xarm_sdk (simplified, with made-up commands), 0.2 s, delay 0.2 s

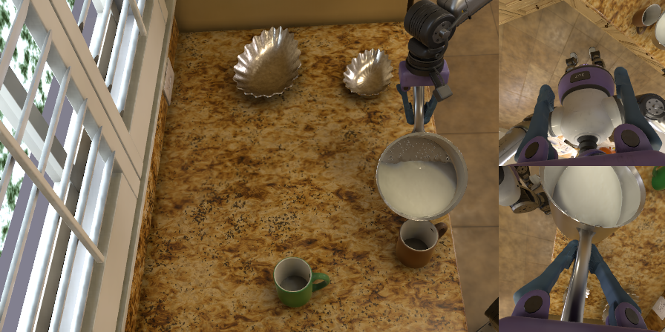R 221 -519 255, 17 17 -97, 71 -70 0, 10. L 305 -50 472, 0 0 -100, 0 -100 0, 100. Camera 895 -136 1236, -30 -46 -83, -73 67 -11
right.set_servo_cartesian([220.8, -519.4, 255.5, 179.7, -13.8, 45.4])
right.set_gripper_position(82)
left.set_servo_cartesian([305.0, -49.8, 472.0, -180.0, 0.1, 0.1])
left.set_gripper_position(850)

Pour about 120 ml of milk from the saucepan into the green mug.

right.set_servo_cartesian([230.0, -509.0, 270.9, 179.6, -8.8, 45.4])
right.set_gripper_position(0)
left.set_servo_cartesian([304.4, -48.5, 472.2, -180.0, 0.0, 0.1])
